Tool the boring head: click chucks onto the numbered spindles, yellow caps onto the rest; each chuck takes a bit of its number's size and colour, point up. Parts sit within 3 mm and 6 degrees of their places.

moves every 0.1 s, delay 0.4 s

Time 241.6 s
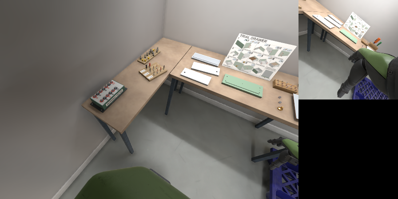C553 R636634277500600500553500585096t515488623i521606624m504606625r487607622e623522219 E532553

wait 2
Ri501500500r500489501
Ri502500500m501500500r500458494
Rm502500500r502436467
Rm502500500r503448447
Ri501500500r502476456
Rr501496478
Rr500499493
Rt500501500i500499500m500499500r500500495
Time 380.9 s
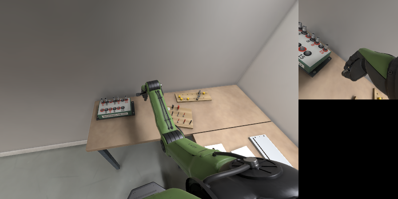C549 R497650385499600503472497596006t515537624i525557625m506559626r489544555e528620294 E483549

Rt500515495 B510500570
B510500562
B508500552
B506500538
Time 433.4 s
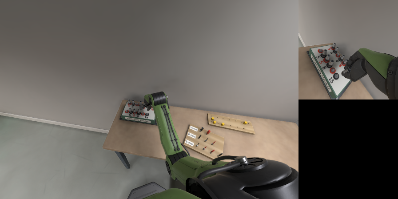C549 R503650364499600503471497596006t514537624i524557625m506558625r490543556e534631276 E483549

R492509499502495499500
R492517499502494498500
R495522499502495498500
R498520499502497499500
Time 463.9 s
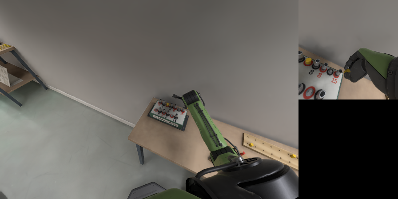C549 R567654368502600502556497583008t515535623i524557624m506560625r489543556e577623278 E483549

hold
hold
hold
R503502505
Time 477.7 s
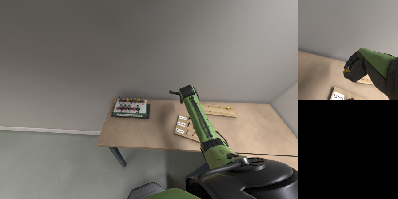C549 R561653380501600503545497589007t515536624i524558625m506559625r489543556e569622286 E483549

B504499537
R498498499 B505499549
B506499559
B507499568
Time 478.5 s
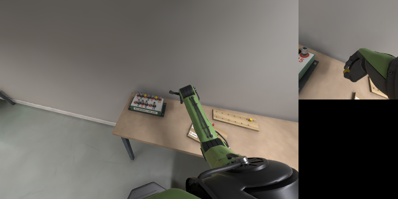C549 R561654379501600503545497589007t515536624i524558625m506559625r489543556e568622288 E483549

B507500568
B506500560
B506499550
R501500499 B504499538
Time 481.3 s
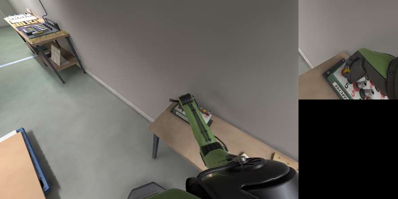C549 R562668380502600506537494593007t516536623i525557625m506558624r489543556e569624283 E483549

R501526500496500500500t503527488
R501524501
Rt503528487
hold
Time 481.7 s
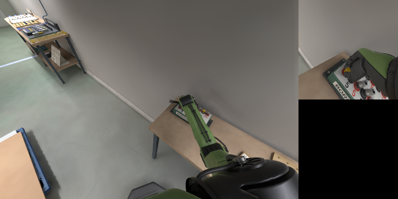C549 R562669381502600506536494593006t516537623i524558625m505558623r489543556e569624283 E483549

hold
R502516502497501501500
R502508504497503501500
R503501507497503501500
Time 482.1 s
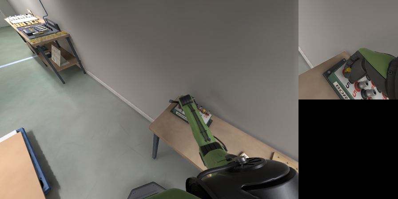C549 R562669382502600506536494593006t515537623i524557625m504558623r489543556e569624285 E483549

R502495508498503500500
R502494507
hold
Ri498490496m501490495
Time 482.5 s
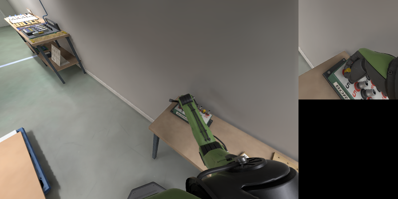C549 R562668381501600503539497592006t515535624i523556624m505556624r489543556e568624284 E483549

hold
Rt503524491i498492497m500492496
Rt500509498i499497499m499497499
Rt499499500i499500500m499501500
Rt500499500i500502500m499503500
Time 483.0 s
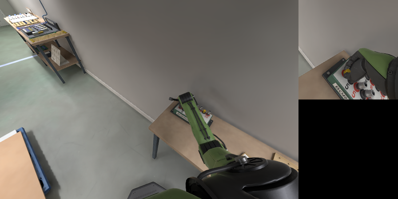C549 R562668380501600501540498592007t515534624i524556624m506556624r489543556e568623285 E483549

Rt500499499i500504500m500504500
Rt500500499i501505500m500505500
Ri500504500m500503500
Rt501502499
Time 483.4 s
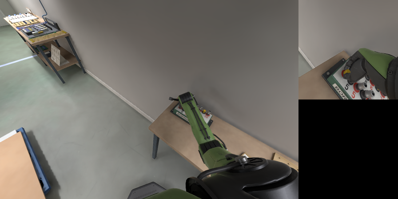C549 R562667381501600502540497592012t514529625i523556624m505556624r489543556e568623285 E483549

R500498501i500501500
R500494501t501503498
R500488500500502500500t500504498
R499478500500503500500
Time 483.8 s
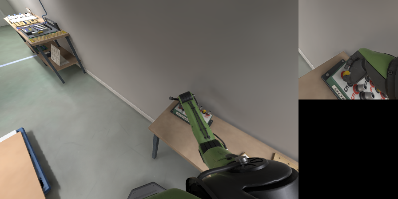C549 R562667381501600503540497592020t514526625i524560624m505561624r489543556e568623285 E483549

R500471501500504500500t500504499
R506473501500506500500t500501501i500502501m501502501r500498504
R513479502500508500500r501497506
R524489505500510500500i500503501m501503501r501497507
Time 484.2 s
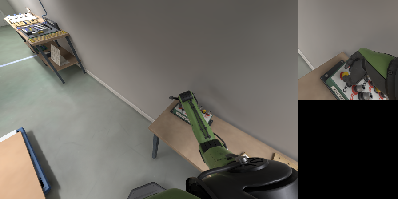C549 R562663381501600503541497591018t515528623i524561624m505561624r489543556e569622285 E483549

R532496507500512500500t500500501r501499506
R529500506500510500500
R519500504500507500500r500501503
R509500501
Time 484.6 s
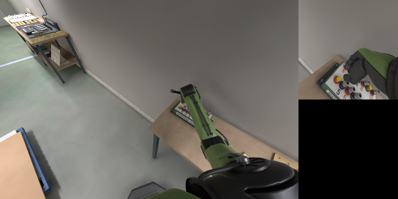C549 R566653382502600503550496587018t515529624i524563625m505562625r490540560e572619289 E483549

R503499500
hold
hold
hold
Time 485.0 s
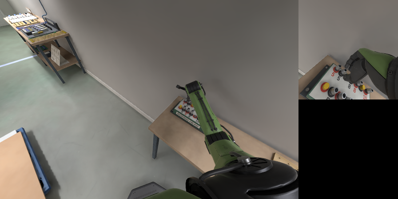C549 R576653385502600503561497579020t515529625i524564625m506564625r490540566e574616291 E483549

B499500493
B496500481
R501500499 B493500466
B491500453
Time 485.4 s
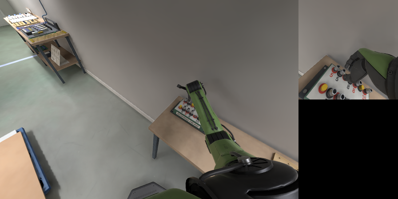C549 R577652385502600503561497579020t515529625i524564625m506564625r490540566e574616291 E483549

R502500498 B490501442
R501500499500501500500 B488501434
B486501429
B485501425
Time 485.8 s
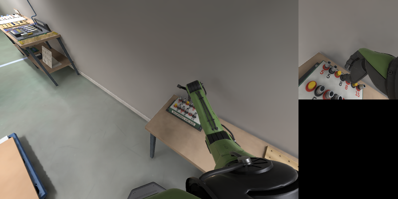C549 R577652385502600503561497579020t515529625i524564625m506564625r490540566e575616291 E483549

B485501423
B486501424
B487501429
R499500500 B488501436
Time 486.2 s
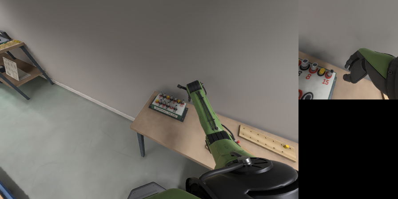C549 R577653384502600502562497579020t515529625i524564625m506564625r490540566e575616291 E483549

B489501445
B491501457
R499500500 B494500470
B497500483
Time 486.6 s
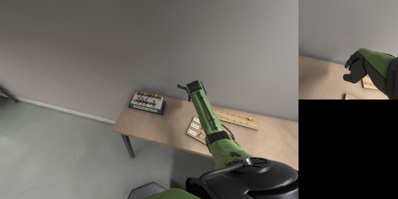C549 R577653385502600503562497579020t515529625i524564625m506564625r490540566e574616291 E483549

R498500502 B501500492
R498500502500499500500 B509500489
R499500501 B519500477
R501501501499500500500 B530499462
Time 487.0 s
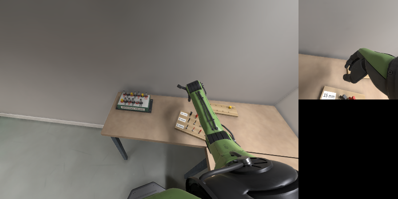C549 R577653385502600503561497579020t515529625i524564625m506564625r490540566e574616291 E483549

B539499450
B548498441
R500501501500500500500 B554497432
B558496426
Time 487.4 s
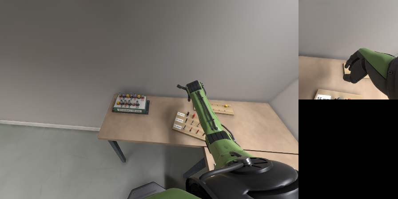C549 R577652385502600502561497579020t515529625i524564625m506564625r490540566e574616291 E483549

B559496424
R502500500 B559496426
B557496429
B553497433
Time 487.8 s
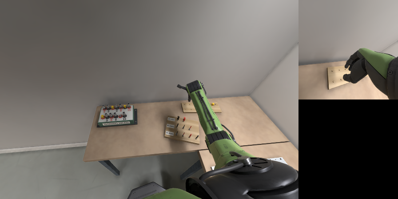C549 R577652384502600502561497579020t515529625i524564625m506564625r490540566e575616291 E483549

R500500499 B547497441
B540498450
R500499498 B530499462
B520499476
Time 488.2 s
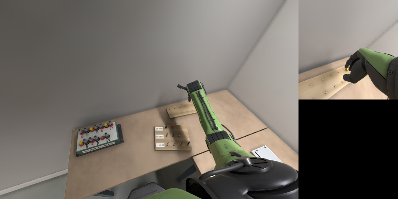C549 R577653384502600502561497579020t515529625i524564625m506564625r490540566e574616290 E483549

R499498498 B509499488
R499498499
hold
hold
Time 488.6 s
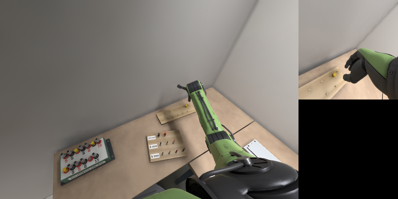C549 R577653384502600502561497579020t515529625i524564625m506564625r490540566e575616290 E483549

hold
hold
R497507504500497500500 B500500500
R495516507500494500500
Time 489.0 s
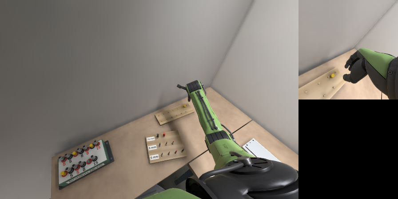C549 R577652385502600502561497579020t515529625i524564625m506564625r490540566e574616292 E483549

R493531510500491500500
R493542512500490500500
R495545508500491500500
R498541503501493500500
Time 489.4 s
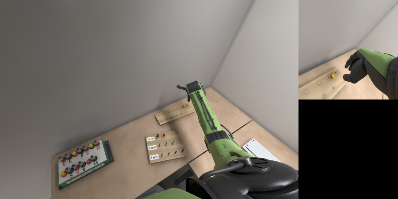C549 R575657387502600502556497583020t515529625i524564625m506564625r490540566e573617292 E483549

R500531500501495500500
R500519499500497500500
R500508500
R500503500
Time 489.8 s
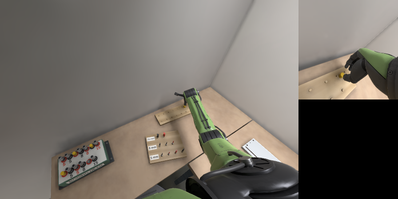C549 R574674389501600502547497588020t515529625i524564625m506564625r490540566e568618293 E483549

hold
hold
Rt500505500i500495500m501496500
Rt500506500
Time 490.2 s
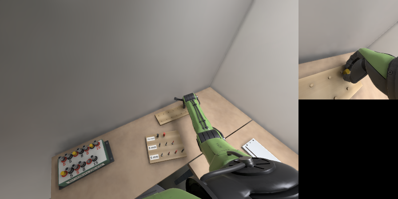C549 R574679390501600502544497590020t515529625i524564625m506564625r490540566e566618293 E483549

Ri500494500m500495500
Ri500494500m500495500
Rt501506498i499497499m500498499
Rt502518494i498493497m500494497r500500497
Rt503528488i498489495m499490494
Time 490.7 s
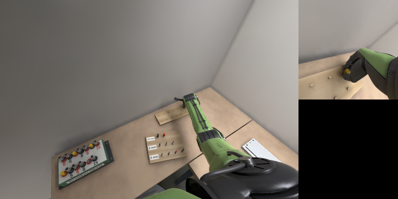C549 R574679390501600502544497590013t515533625i524560626m507561625r490540566e566618293 E483549

Rt503525489r500500497
R500499500t502518493i498491496m499491495r500500497
R500494500t503516494r500500497
R500487500500502500500t504517494m500490495r500500497
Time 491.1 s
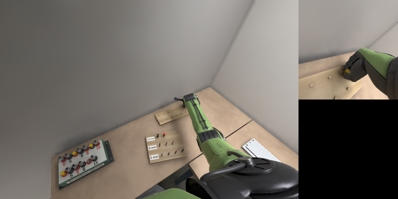C549 R574679390501600502544497590010t515535624i523559625m507560625r490541565e566618293 E483549

R500476500500504500500m500490496r500500497
R499466499500505500500
R497459494500506500500t504520493i498490497r500501497
R494458488500506500500t504521491i498490496m499489495
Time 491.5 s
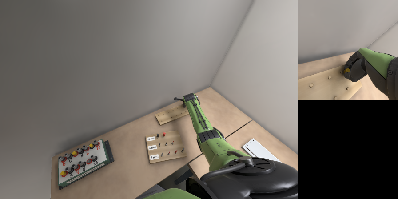C549 R574677390502600502545497589008t514536623i524558625m506560625r490541561e567618293 E483549

R491467478500504500500t505524490i498488495m499487494
R488477471500503500500t505525489i498487495r500501499
R488489473m500486494
R491496481499500500500r499501499
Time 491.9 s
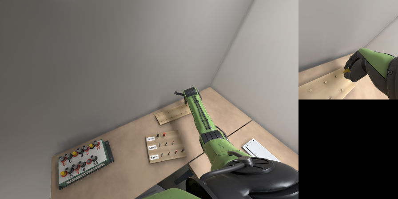C549 R573660387502600503552497585008t514536624i523558625m506560625r490541557e571618291 E483549

R495500491
hold
hold
hold
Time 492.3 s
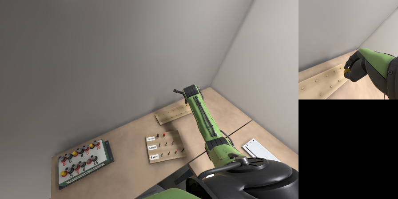C549 R568654377502600503555497584007t514537623i525558625m507560625r490542556e574621284 E483549

hold
hold
B497500502
B490500509
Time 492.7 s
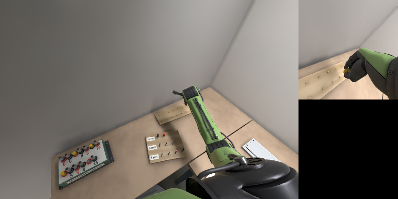C549 R568654376502600502554497584007t514537623i525558625m507560625r489543556e574621284 E483549

B479500520
B467499530
Rt506524490m498486493 B456499539
R499498497501499500500 B448498546
B441497553
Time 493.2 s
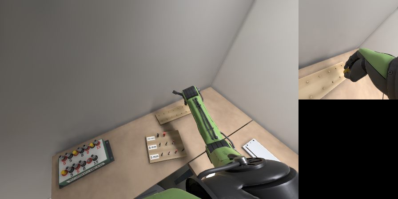C549 R568654375502600502554498584007t514537623i525558625m507560625r489543556e574621282 E483549

B437497557
B434497558
B434496560
B435496560
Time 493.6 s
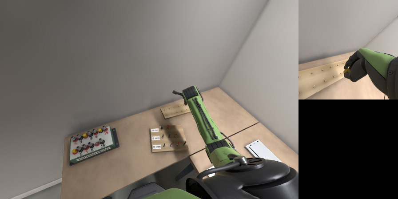C549 R568654376502600502554497584007t515537624i525558625m505559625r489543556e575621283 E483549

Ri496486494 B439497555
B444497549
B451498544
B461498535
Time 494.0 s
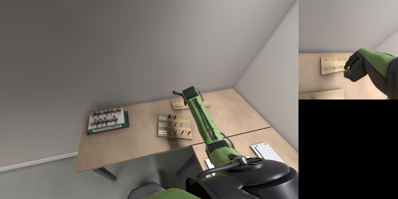C549 R568654376502600503554497584007t515537624i525558625m505559625r489543556e574621282 E483549

B472499525
B482499515
R501502502 B493499507
B502499510
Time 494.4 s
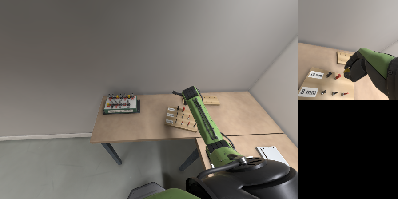C549 R568654376502600503554497584007t515536624i523559625m505559625r489543556e574621284 E483549

B507500523
R498500502t503524490 B510500540
R497500502 B513500553
B515500563
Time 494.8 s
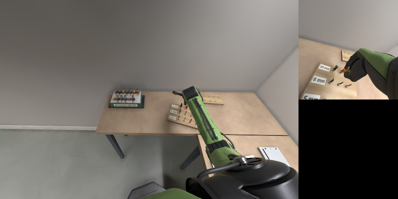C549 R568654376502600503554497584007t516536624i523559625m505559625r489543556e574621284 E483549

R499500500 B517501571
R499499500 B519501576
B519501577
B519501576
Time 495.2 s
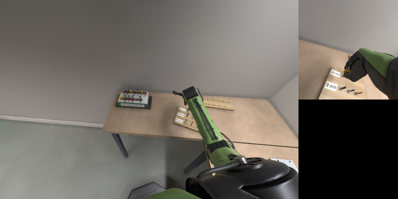C549 R568654376502600503554497584007t515536624i523558625m505559625r489543556e572621286 E483549

B518501572
B516501564
R500500499 B513501553
B510500539
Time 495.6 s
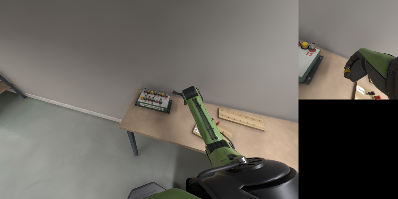C549 R567654376502600503554497584007t515536624i523558625m505559625r489543556e574621283 E483549

R501500499 B506500523
B502500509
R502499498
hold
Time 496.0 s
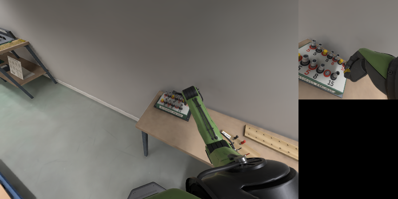C549 R568654376502600502554497584007t515536624i523558625m505559625r489543556e575621283 E483549

hold
Rt502524490
hold
hold
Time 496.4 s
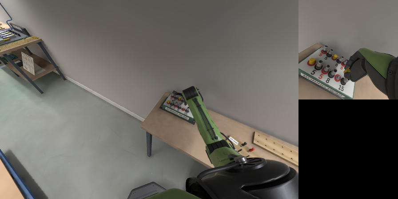C549 R568654376502600503554497584007t515536624i523558625m505559625r489543556e575621283 E483549

R499500499
R496504500500498500500
R492509500500495500500
R493517500500494500500
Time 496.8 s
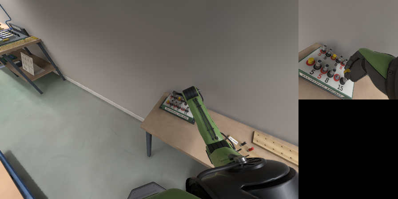C549 R568654376502600503554497584007t513536624i523558625m505559625r489543556e575621283 E483549

R495523499500495500500
R498521499500496500500
R499516500500497500500
R500512500500498500500
